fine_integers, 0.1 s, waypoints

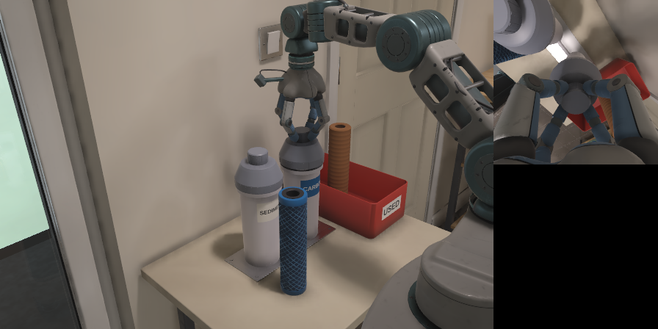R 513 -330 296, 0 0 -100, -10 -100 0, 38, tips 0 -28 156, 28 0 156, 0 29 156, -29 0 157. Camera 6 592 716, 53 -73 -43, -82 -57 -5
51251,-32999,29559,31373,-1511,-45,3808,0,-2837,15592,2828,0,15645,0,2871,15630,-2875,0,15655

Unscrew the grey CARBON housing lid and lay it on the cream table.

51257,-32995,29761,29520,10686,-20,2330,0,-470,14364,-837,0,13470,0,-703,13472,812,0,13390
